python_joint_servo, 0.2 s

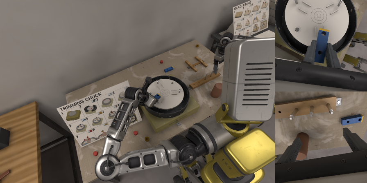R joints 125 62 -122 99 -71 98 25, 396 -351 135, -21 -4 -98, 12 -99 1, 99. L joints 139 77 -115 126 -54 69 -24, 347 193 224, 17 -55 -82, -95 -30 0, 23. Torso joints 237. Base. Camera -42 385 895, 57 -16 -80, -42 -90 -12
right.servo_j([2.177, 1.083, -2.135, 1.721, -1.230, 1.714, 0.434])
right.gripper.move(0.099)
left.servo_j([2.419, 1.337, -2.014, 2.201, -0.946, 1.208, -0.422])
left.gripper.move(0.023)
torso.move(0.237)
base.move(0.000, 0.000, 0.000)

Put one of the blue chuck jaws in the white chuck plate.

right.servo_j([2.185, 1.198, -2.152, 1.677, -1.297, 1.772, 0.337])
left.servo_j([2.440, 1.237, -2.003, 2.261, -1.061, 1.085, -0.084])
left.gripper.move(0.000)
